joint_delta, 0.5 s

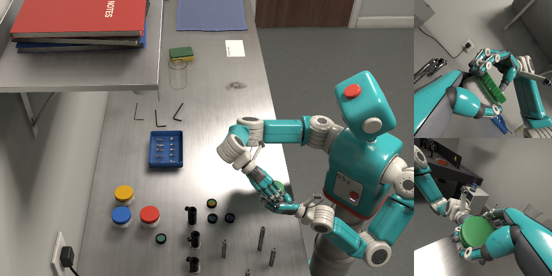R joints 101 47 -65 77 138 -89 -20, 344 -105 150, -40 36 -84, 33 91 23, 52, tips 11 -3 82, 14 60 83, 3 59 83, -8 55 80, -19 57 72. L joints 40 4 -39 114 43 -28 93, 342 -120 139, -17 -93 33, -99 17 -2, 42, tips 11 -6 83, 15 -66 83, 2 -51 83, -9 -53 80, -19 -57 72. Torso joints 288. Camera 1072 306 1114, -54 -49 -69, -68 73 1

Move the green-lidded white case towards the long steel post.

R501499500498500499499511t499494500i500508499m500511500r500515500l500511495 L500500500500501500500485t501466493i499522502m501515495r500502500l500500500
